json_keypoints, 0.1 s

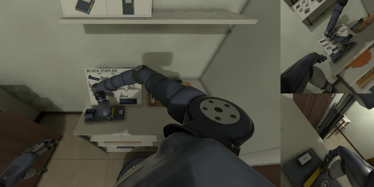R 486 -94 848, 0 0 -100, -95 30 0, 16, tips 15 31 125, 24 64 125, 6 61 125, -10 43 56, -22 42 51. L 424 226 956, 28 -32 -90, -58 69 -43, 96, tips 15 12 123, 21 -106 124, 4 -106 125, -13 -107 122, -28 -104 102. Base. Head -41 49. Camera 109 -49 1468, 49 -42 -76, -65 -76 0
{"right": {"points": [485.6, -93.2, 967.6, 502.9, -99.2, 847.6, 468.2, -88.4, 847.6], "thumb": [14.5, 31.0, 124.5], "index": [24.1, 64.0, 125.3], "middle": [6.3, 60.7, 125.0], "ring": [-10.4, 43.3, 55.6], "little": [-22.0, 42.0, 50.8]}, "left": {"points": [390.8, 265.0, 1065.0, 390.2, 266.3, 931.7, 457.5, 185.8, 981.1], "thumb": [15.1, 12.0, 123.1], "index": [21.1, -105.7, 124.2], "middle": [4.0, -106.2, 125.3], "ring": [-12.5, -106.9, 121.5], "little": [-28.1, -104.4, 102.2]}, "base": [0.0, 0.0, 0.000], "head": [-0.707, 0.862]}

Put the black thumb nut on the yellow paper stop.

{"right": {"points": [485.7, -94.5, 967.0, 498.9, -106.5, 847.0, 471.9, -83.2, 847.0], "thumb": [15.9, 31.3, 124.5], "index": [23.4, 63.3, 125.3], "middle": [5.7, 59.8, 124.8], "ring": [-10.7, 43.6, 55.5], "little": [-21.6, 42.0, 50.8]}, "left": {"points": [390.8, 263.6, 1065.4, 390.2, 265.1, 932.1, 457.5, 184.4, 981.4]}}
